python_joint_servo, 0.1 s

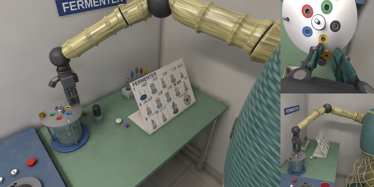R joints 104 10 48 66 -58 -63 -23, 919 -15 207, 0 -1 -100, 91 -41 0, 37. Torso joints 750. Base. Camera 208 408 784, 46 -66 -59, -83 -56 -2
arm.servo_j([1.820, 0.175, 0.846, 1.150, -1.016, -1.100, -0.401])
arm.gripper.move(0.037)
torso.move(0.750)
base.move(0.000, 0.000, 0.000)

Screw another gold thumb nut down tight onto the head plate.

arm.servo_j([1.795, 0.198, 0.903, 1.155, -1.080, -1.126, -0.839])
